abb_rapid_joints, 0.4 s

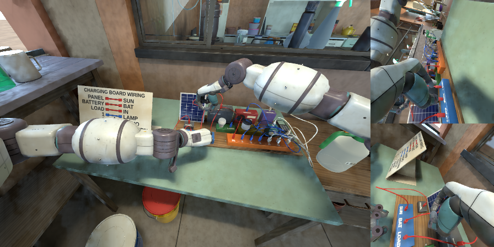R joints 110 35 -80 91 84 -58 -3, 812 -11 174, 0 0 -100, 54 84 0, 0, tips 24 48 134, 28 64 136, 9 56 80. L joints 99 48 -92 127 7 -43 21, 681 1 107, 75 0 -67, -19 96 -21, 12, tips 21 -35 153, 23 -81 155, 8 -55 93. Torso joints 405. Base. Camera 230 11 583, 74 10 -66, 14 -99 0
T_ROB_R: MoveAbsJ [110.4,35.3,-80.0,91.2,84.3,-57.7,-2.9], vmax, fine, tool0;
T_ROB_R: g_MoveTo 0.0;
T_ROB_R: Set_thumb [23.6,48.0,134.2];
T_ROB_R: Set_index [27.8,64.3,135.6];
T_ROB_R: Set_middle [8.8,55.7,79.6];
T_ROB_L: MoveAbsJ [99.2,48.3,-92.4,127.2,7.3,-43.5,20.7], vmax, fine, tool0;
T_ROB_L: g_MoveTo 11.8;
T_ROB_L: Set_thumb [21.4,-35.4,153.3];
T_ROB_L: Set_index [23.5,-80.6,154.7];
T_ROB_L: Set_middle [8.4,-54.6,92.7];
Set_torso [404.6];
Set_base [0.0,0.0,0.0];

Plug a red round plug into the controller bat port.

T_ROB_R: MoveAbsJ [110.3,35.4,-80.0,91.2,84.1,-57.5,-2.9], vmax, fine, tool0;
T_ROB_R: Set_thumb [24.4,53.3,131.4];
T_ROB_R: Set_index [28.7,59.9,133.0];
T_ROB_R: Set_middle [8.8,55.7,79.5];
T_ROB_L: MoveAbsJ [99.1,48.5,-92.3,128.9,7.4,-44.8,20.8], vmax, fine, tool0;
T_ROB_L: g_MoveTo 11.6;
T_ROB_L: Set_thumb [21.2,-35.3,153.0];
T_ROB_L: Set_index [23.4,-80.4,154.7];
T_ROB_L: Set_middle [8.1,-54.7,92.1];
Set_torso [405.4];
Set_base [0.0,0.1,0.0];
